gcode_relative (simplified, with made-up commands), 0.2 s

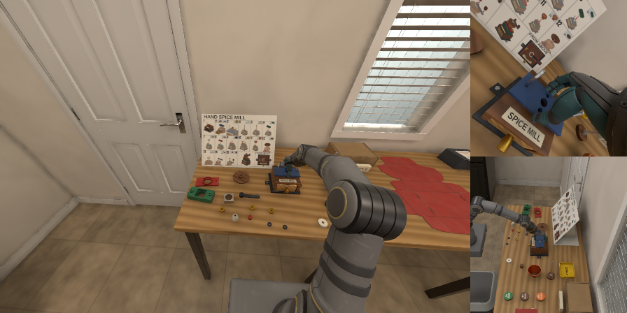R 595 -54 95, 0 1 -100, 100 0 0, 50, tips 13 8 105, 20 71 105, 5 70 105. Base. Camera 26 164 630, 78 5 -63, 6 -100 0

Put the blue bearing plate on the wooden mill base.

G91 G1 X-0.1 Y-0.3 Z-5.6 A0.0 B0.0 C0.0 S35.0
M100 (thumb) -1.1 -0.5 0.2
M100 (index) -0.9 -1.6 0.0
M100 (middle) 1.3 -0.1 0.1
